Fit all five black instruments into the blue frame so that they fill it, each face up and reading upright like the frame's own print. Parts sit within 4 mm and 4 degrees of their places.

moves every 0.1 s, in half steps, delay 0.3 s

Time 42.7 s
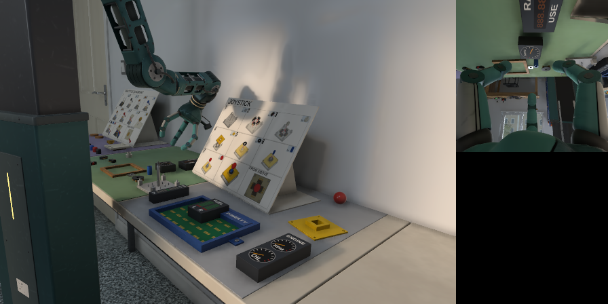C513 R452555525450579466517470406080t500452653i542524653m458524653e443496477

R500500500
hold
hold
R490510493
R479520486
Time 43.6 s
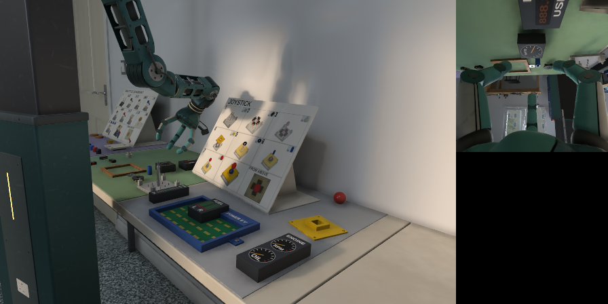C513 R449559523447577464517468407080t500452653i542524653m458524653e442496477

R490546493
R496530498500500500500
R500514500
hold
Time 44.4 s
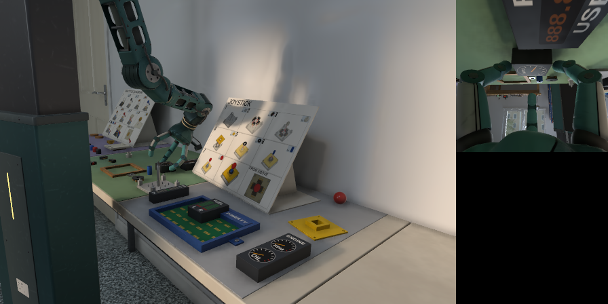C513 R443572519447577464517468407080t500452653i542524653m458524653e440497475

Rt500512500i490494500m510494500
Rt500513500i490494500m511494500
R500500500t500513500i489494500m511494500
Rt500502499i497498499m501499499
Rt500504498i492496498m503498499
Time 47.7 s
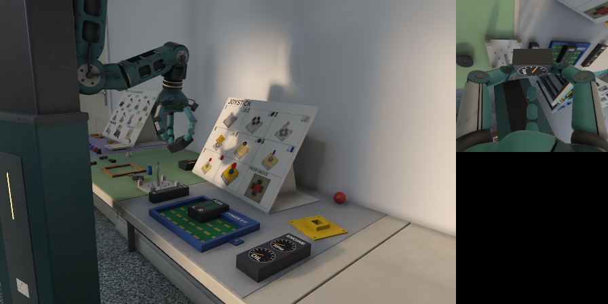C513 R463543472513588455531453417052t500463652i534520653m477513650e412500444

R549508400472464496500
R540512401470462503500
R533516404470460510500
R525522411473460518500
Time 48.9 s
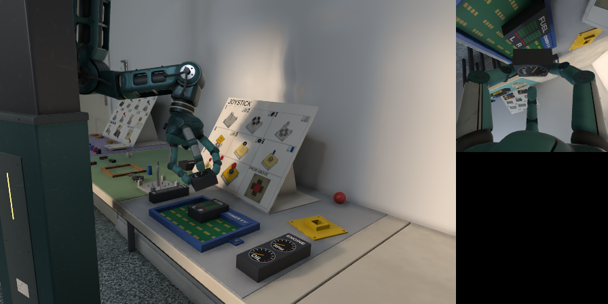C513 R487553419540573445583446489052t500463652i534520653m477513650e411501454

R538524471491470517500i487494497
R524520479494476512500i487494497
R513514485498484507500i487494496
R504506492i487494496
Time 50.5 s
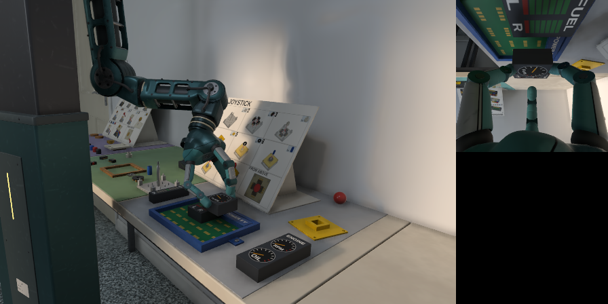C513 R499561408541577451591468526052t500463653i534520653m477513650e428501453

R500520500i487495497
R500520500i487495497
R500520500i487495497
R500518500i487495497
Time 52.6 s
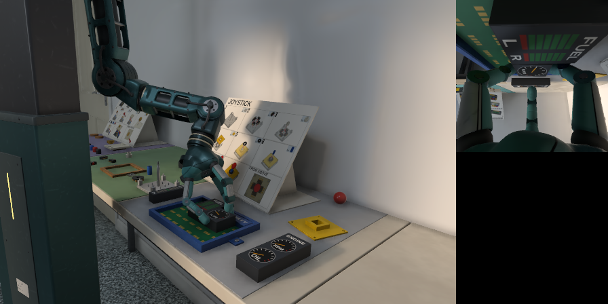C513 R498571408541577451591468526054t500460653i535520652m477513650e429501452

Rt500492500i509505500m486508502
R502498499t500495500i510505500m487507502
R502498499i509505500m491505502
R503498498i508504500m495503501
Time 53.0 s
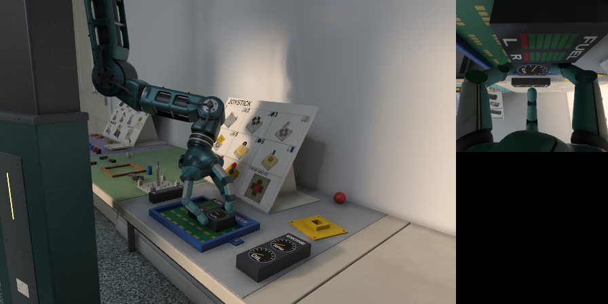C513 R498571408541577451591468526062t500457653i537521652m472516650e429501452

R503498498
hold
hold
Ri502501501
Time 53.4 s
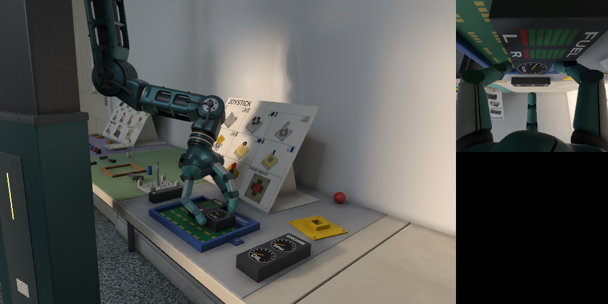C513 R499570408541577451591467526079t500453653i544525652m461523652e429501452

hold
Ri501501501
Ri501500501
Ri500500501
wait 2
R500482497i499500500
R500462500500500500500
R496444505505502496500i497499499
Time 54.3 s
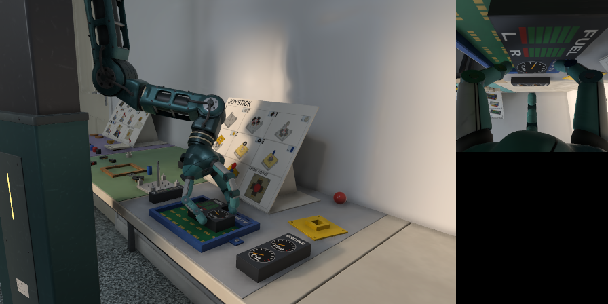C513 R499570408542577451591467526080t500453653i545526653m460523652e429501452

R492434516508504491500t500496499i500500499m496502500
R482430539520508480500t500491500i506503500m491505500
R477432563531512471500t500486500i511506500m487507500
R474436578536512468500t500484500i514508500m485509500
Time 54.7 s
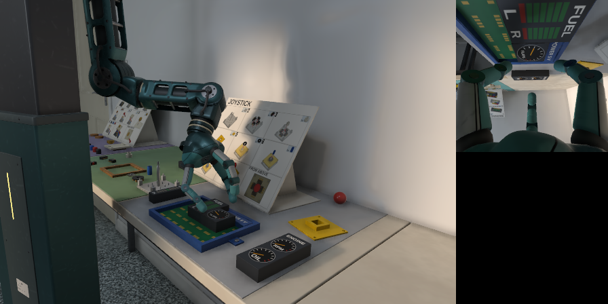C513 R498561409543577453590465524079t500453653i543525653m460523652e426502453

R476442587537510469500t500483500i515509500m484509500
R478452593538510474500t500482500i516509500m484509500
R480460599540510477500i512507499m488507499
R481470603541512484500t500490499i507504499
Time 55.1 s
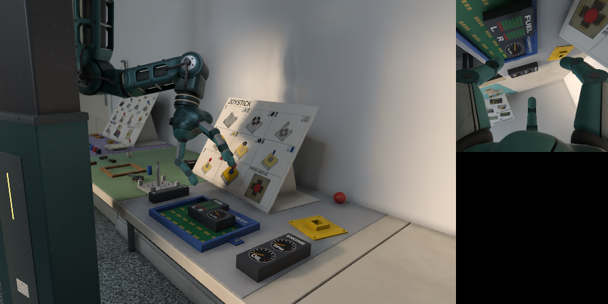C513 R494547423555576466583444508111t500436653i555532653m445532653e414501455

R480480606540512490500m497502500
R479490607538512496500t500499500
R476498607536512505500
R473502606534512512500
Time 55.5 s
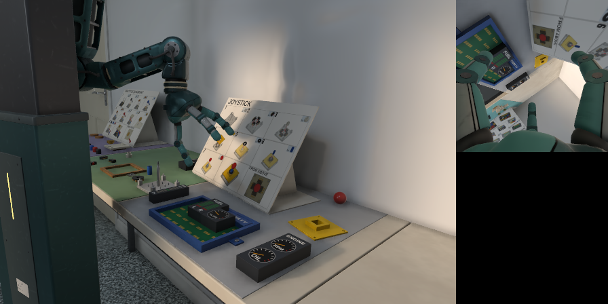C513 R490539444564575481573434484144t500419652i569540652m431540652e403499455

R470504606531512514500
R463504604526510518500
R458504603524506522500
R453506599522506526500
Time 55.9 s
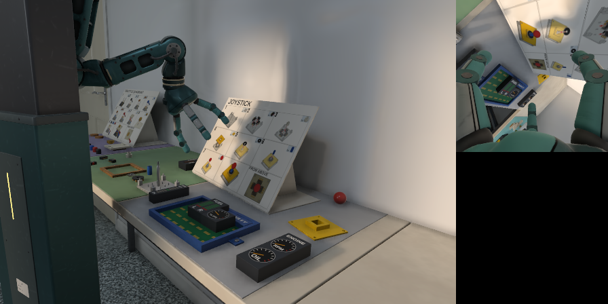C513 R485538467560580495573443462145t500419653i570540652m430540653e401498449

R448506597519506528500
R444508595516506531500
R442508595514506532500
R440510593514508535500
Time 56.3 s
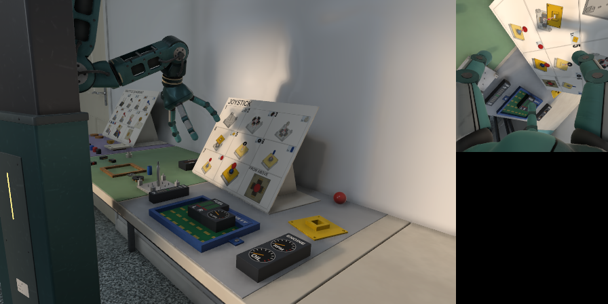C513 R475539488547588505578462450145t500419653i570540652m430540653e407499444

R444512595514510535500
R454520598514514537500
R468526600514518542500
R495536599514524545500
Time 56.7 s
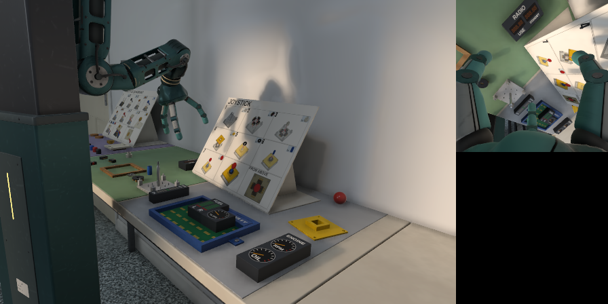C513 R463541508526596512581485443145t500419653i570540652m430540653e415501446

R519544594513526543500
R539548574509524538500
R547544552506520531500
R543532533504516522500
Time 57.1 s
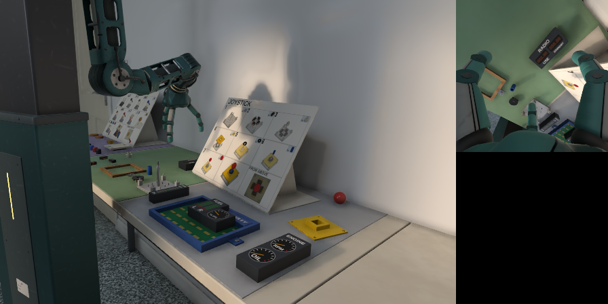C513 R458547529500598519572513432145t500419653i570540652m430540653e425502455

R531522517504510515500
R516512508
R504504502501502502500
hold
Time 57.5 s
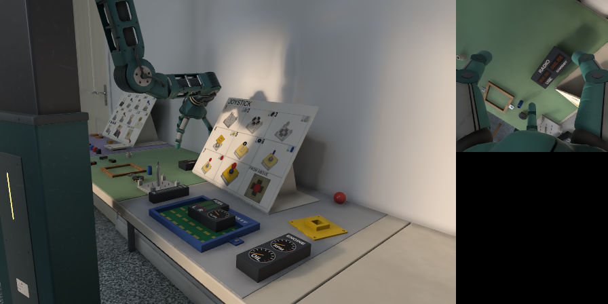C513 R466555539483596524558530424145t500419653i570540652m430540653e437500466

hold
hold
R496512505
R493524513
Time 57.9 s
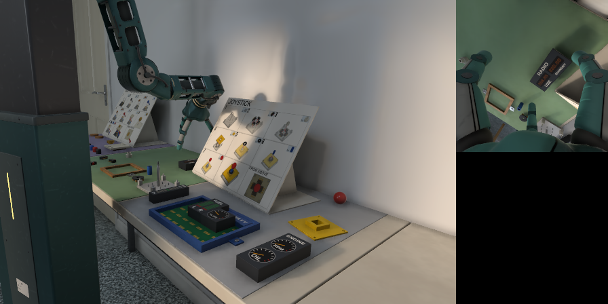C513 R467556539482595525556531424145t500419653i570540652m430540653e439499467

R489536519
R488544517
R491552512
R495550506499500498500
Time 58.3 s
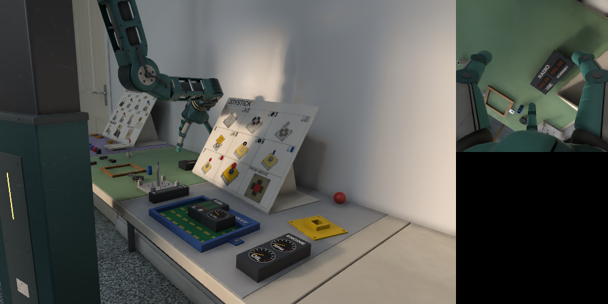C513 R466559541482595525556531424145t500419653i570540652m430540653e439499468

R497540502
R498526501
R501512502
R500504500
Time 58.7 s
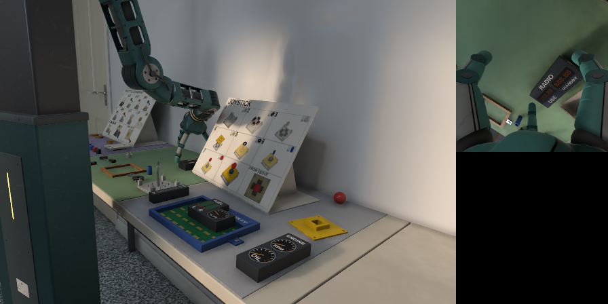C513 R464570543482595524557530423145t500419653i570540652m430540653e441498471

hold
hold
hold
Rt500506500i495497500m504498500
Rt500512500i490494500m509495500
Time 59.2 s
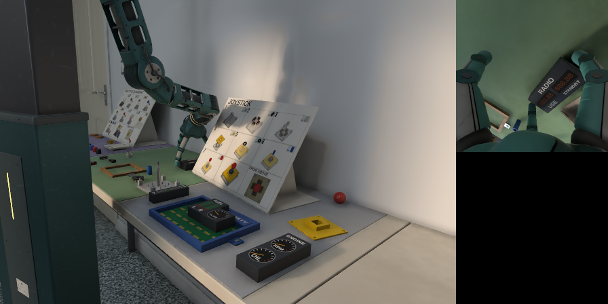C513 R464572543482595525557530423145t500419653i570540652m430540653e442497472

Rt500511500i489494500m510494500
Rt500508500i490494500m509495500
Rt500505500i501500501m498501500
Rt500504500i501501501m498501500
Rt500505499
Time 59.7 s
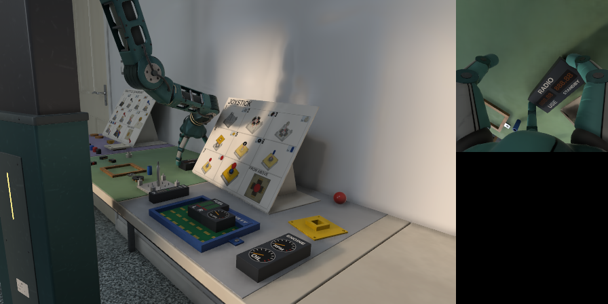C513 R464572543482595525557530423125t500431653i562536652m437536652e442497472

Rt500496500i493496501m507496501
Rt500499501i487493501m512493502
Rt500501501i486492501m514492502
hold
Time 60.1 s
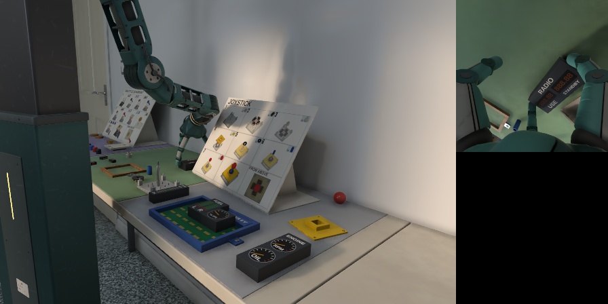C513 R464572543482595525557530423123t500437652i563536653m435537652e442497472

hold
hold
hold
hold
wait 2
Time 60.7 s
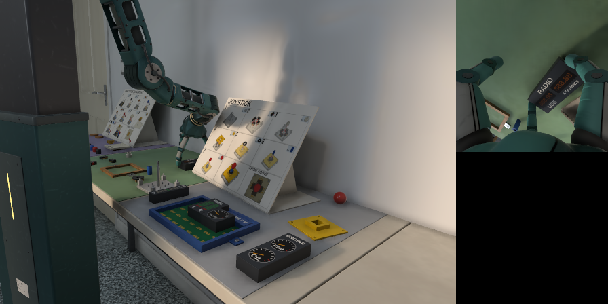C513 R464572543482595525557530423120t500437653i560535653m437536653e442497472

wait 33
R500496500
R500488500
R500474500
R500460500
R500452500
R499452498
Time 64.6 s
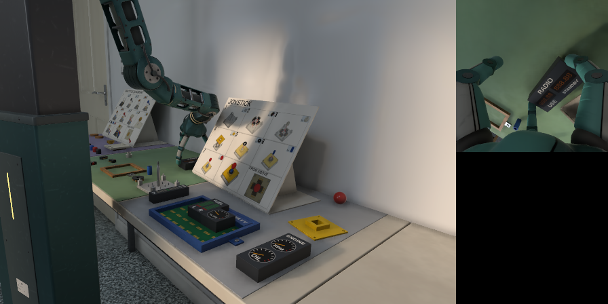C513 R464571543482595525557530423120t500437653i560535653m437536653e442498472

R500462500
hold
R500496500
hold
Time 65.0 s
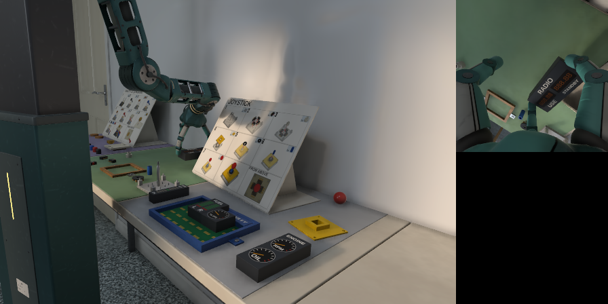C513 R464561543482595525557530423120t500437653i560535653m437536653e439499470

hold
hold
hold
hold
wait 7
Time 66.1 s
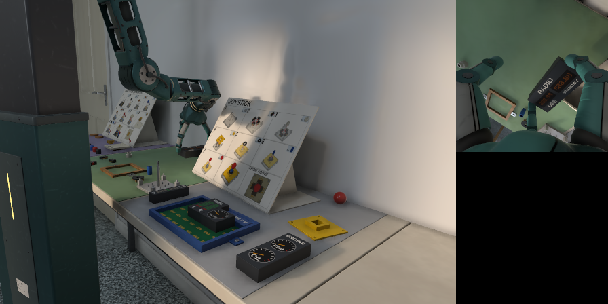C513 R464560543482595525557530423120t500437653i560535653m437536653e439499469

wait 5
R497498500
R484490499500504500500
R468480494498506501500
R451468482498510501500
R443456468498514501500
R452452444500520503500
R470452422500526503500
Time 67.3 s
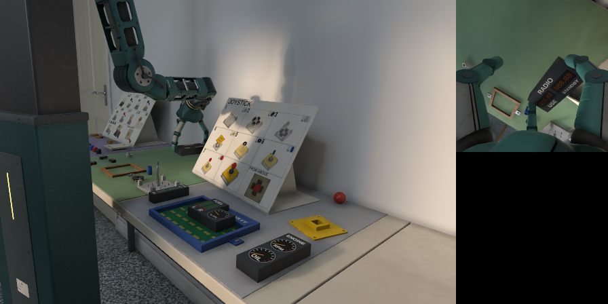C513 R460557543482595525554530422120t500437653i560535653m437536653e436499467

R500462404498528501500
R523474399497528500500
R537486401496528498500
R546492405494528499500
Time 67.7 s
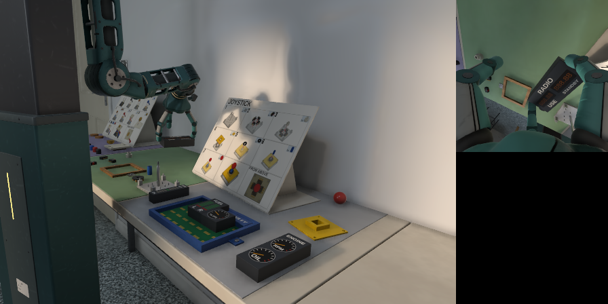C513 R452547530485595527540531414120t500437653i560535653m437536653e423502453

R550492404494530499500
R553492404493530498500
R552494403493532498500
R553494402493532498500
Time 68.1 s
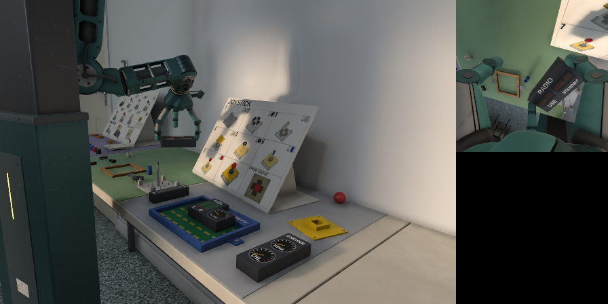C513 R459544509491596528521529407120t500437653i560535653m437536653e411500446

R550496401494534499500
R549496400496534498500
R545500398496536498500
R541506396494536499500
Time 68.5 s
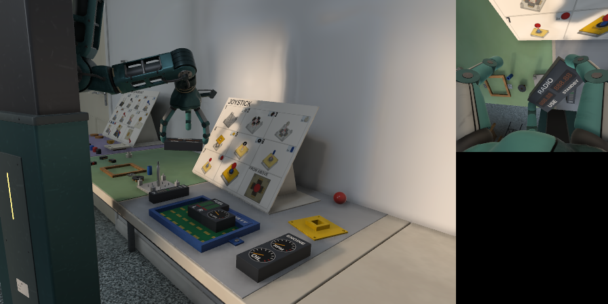C513 R470542488498597526499526403120t500437653i560535653m437536653e405500451

R537510396494534499500
R534516396496534498500
R530522394496534498500
R527526394497534500500
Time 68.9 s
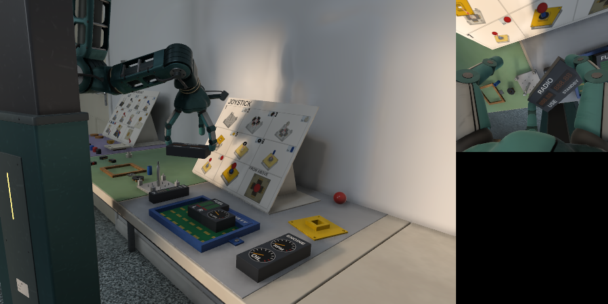C513 R478543467505597524474524407120t500437653i560535653m437536653e408500458

R525532395497534500500
R524536396499532498500
R521540399499532498500
R519544400499532498500
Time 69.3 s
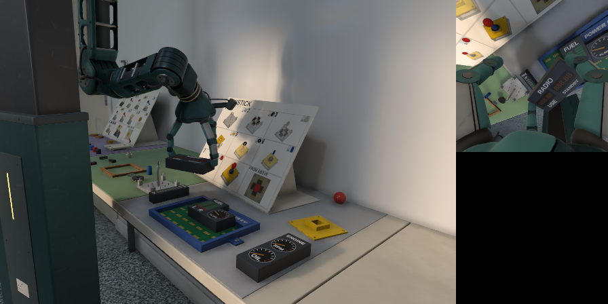C513 R484548445511597521451524416120t500437653i560535653m437536653e416501459

R516542412497528500500
R513536427497522500500
R508526448498516501500
R506518465500512500500
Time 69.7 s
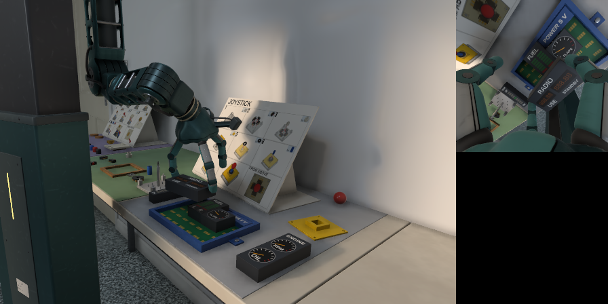C513 R488557424517597519433525430120t500437653i560535653m437536653e424502453

R502510483
hold
hold
hold
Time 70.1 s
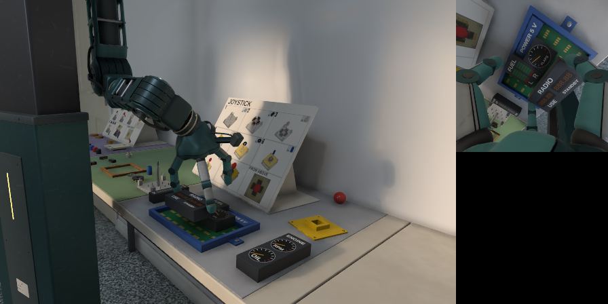C513 R490562414519597517426525438120t500437653i560535653m437536653e428501447

hold
hold
hold
hold
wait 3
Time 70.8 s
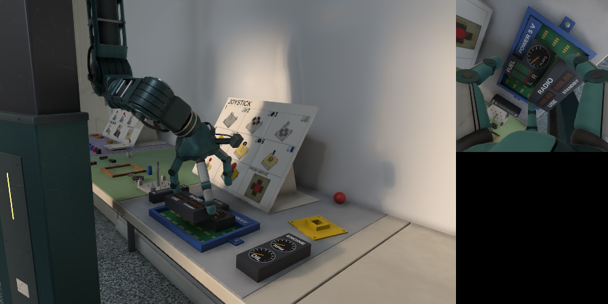C513 R490562414519597516426525438120t500437653i560535653m437536653e428501447

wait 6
R502504499498502501500
R503512500497502502500
R503518500497502502500
R501520502
R501520502
R501520502
R501518502
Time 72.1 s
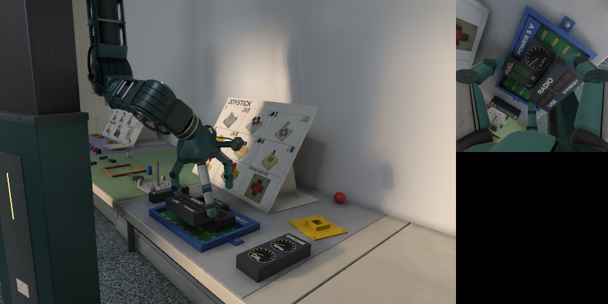C513 R490564414518597515425523438120t500437653i560535653m437536653e428501447

R500518500
R500516500
R500512500
R500508500
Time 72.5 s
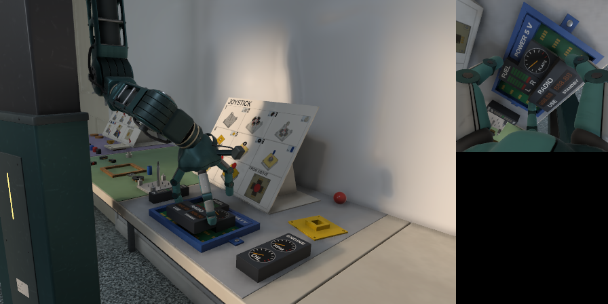C513 R491569414518597514425523438120t500437653i560535653m437536653e429501446

R500504500
hold
R500500500
hold
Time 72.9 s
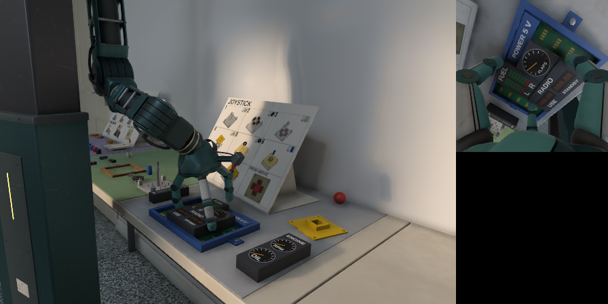C513 R491572414518597514425523438120t500437653i560535653m437536653e429501446

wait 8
R500498500t500497500i491495501m510494501
Rt500490500i500500501m502499501
Rt500485499i507504500m496503500
Rt500488499i508505500m494503500
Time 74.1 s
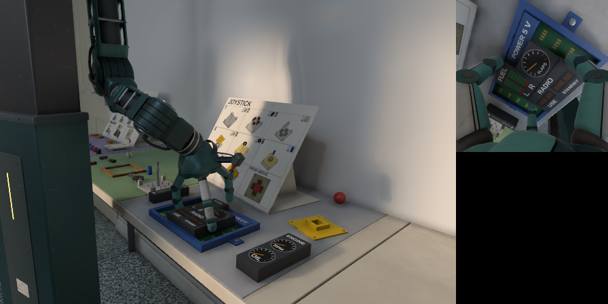C513 R491572414518597514425523438120t500437653i560535653m437536653e429501446

Rt500493499i507504499m494503500
R500498500i503502500m497501500
R501498502
R501498502
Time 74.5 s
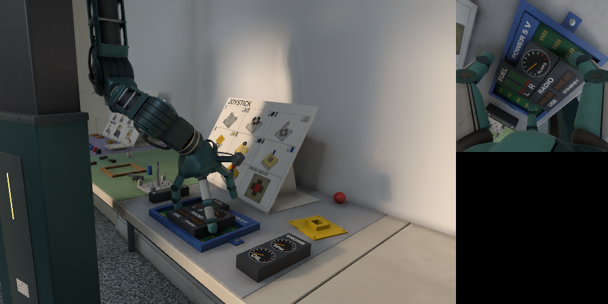C513 R491572414518597514425523438139t500422653i567539653m433539653e429501446

R502496503
hold
R501498502
hold
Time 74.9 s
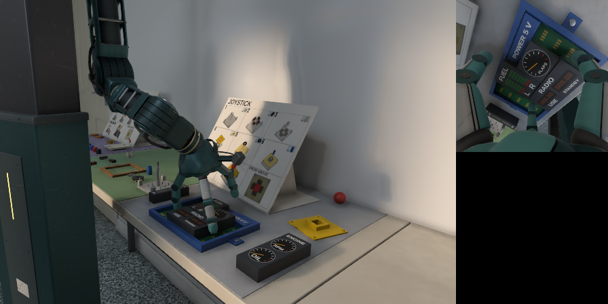C513 R491571414518597514425523438143t500421652i569540653m431540653e429501446

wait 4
R500480500
R502460499499500498500
R505444496495498496500
R511436489489494496500t500498500i502501500m499501500
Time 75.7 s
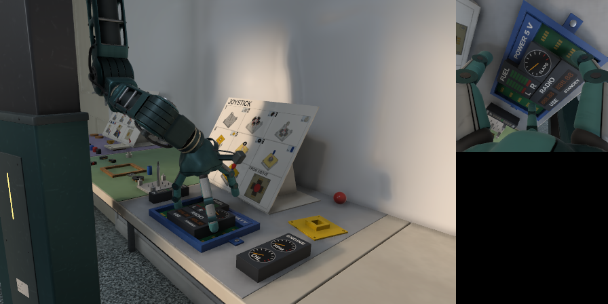C513 R491570414518597514425523438143t500421652i569540653m431540653e429501446

R529444468473488491500t500492498i507504498m494504498
R545456450457484487500t500487495i511506495m489506495
R555460440449480486500t500485493i512507493m487507493
R557460439447476487500i509505494
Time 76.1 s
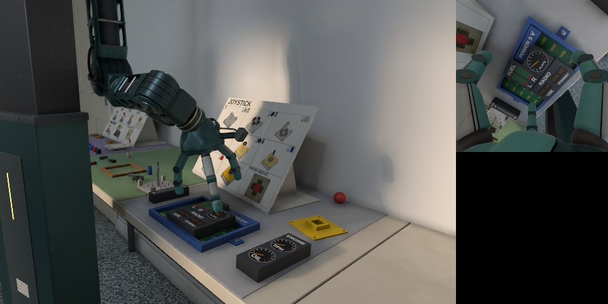C513 R493558412520598508427521435146t500419652i570541653m430541652e428501448

R558456438446476488500t500495497m495503496
R559456435446476491500t500499499i502501498
R563478431450478493500
R567508429456482491500
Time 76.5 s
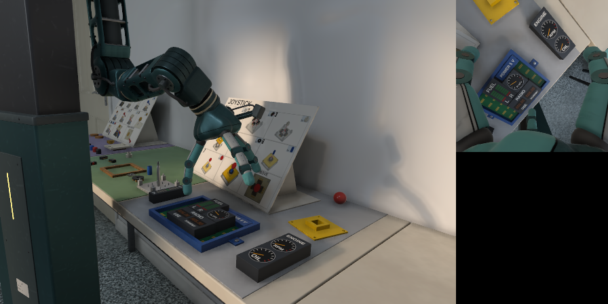C513 R505550399530592477440500420148t500403645i583548646m417548646e430501446

R561528435464486492500
R549534445472490493500
R535528460481492495500
R522520476489496496500
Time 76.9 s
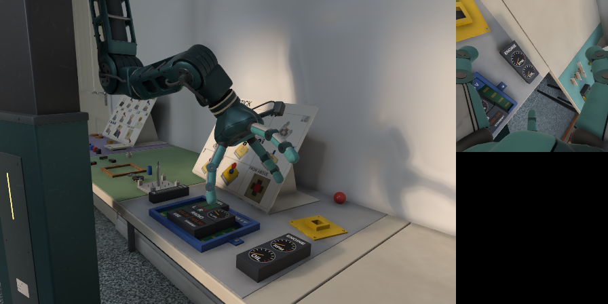C513 R518547383540578452451473417148t500403645i584548645m416548645e437500441

R510510490496498498500
hold
R500500500500500500500
hold
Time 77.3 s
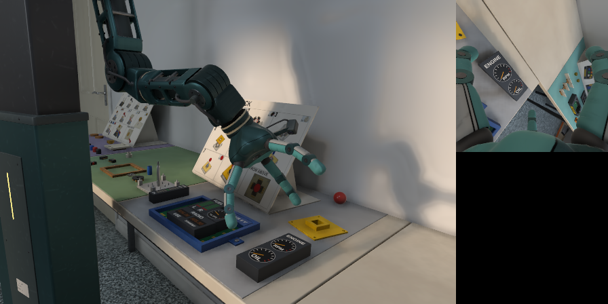C513 R525552375545570444454465418148t500403645i584548645m416548645e442498437

hold
R504510495
R507524487
R509536483
R511546484
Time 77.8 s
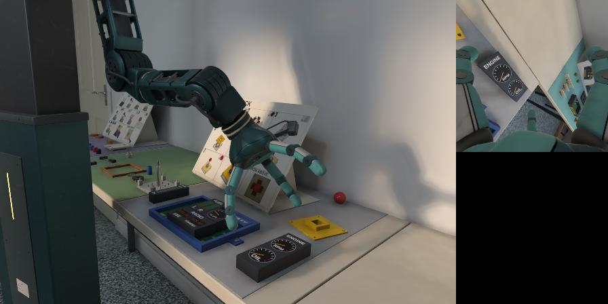C513 R526552375545570444454464418148t500403645i584548645m416548645e442498437

R509550488
R505550494498502501500
R500538497
R500526500
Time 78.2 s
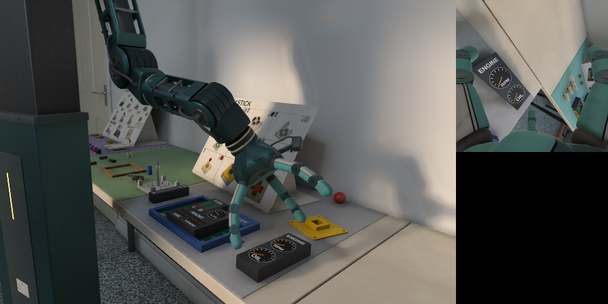C513 R528560372545570444454464418148t500403645i584548645m416548645e446496433

hold
R500504500
hold
hold
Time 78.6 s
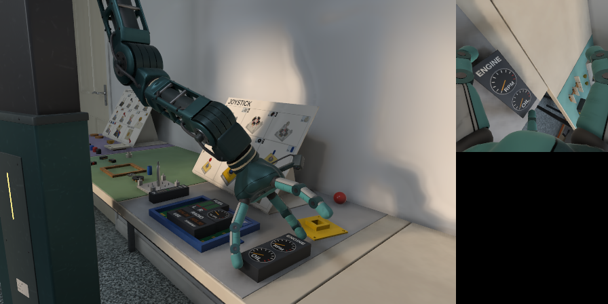C513 R528568371544569443454464419148t500403645i584548645m416548645e450494430

hold
Rt500507505i495497504m504498504
Rt500513508i490494507m509495507
Rt500513506i489494507m510494507
Rt500510503i489494504m512493505
Rt500497498i499500500m504498502
Rt500500499i498499501m508496503
